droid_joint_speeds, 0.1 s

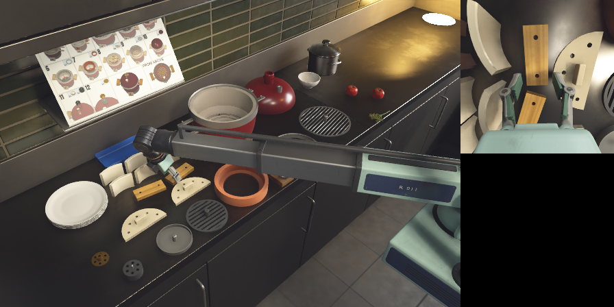R joints -32 86 249 249 -18 -95 113, 872 428 32, 5 -34 -94, -99 -14 0, 58. Torso joints 715. Base. Camera -44 955 1028, 56 -50 -65, -67 -75 0

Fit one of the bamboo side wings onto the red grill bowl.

[0.00, -0.02, 0.002, 0.002, 0.00, 0.02, 0.00, 0.40, 0.000, 0.000, 0.000, 0.00]
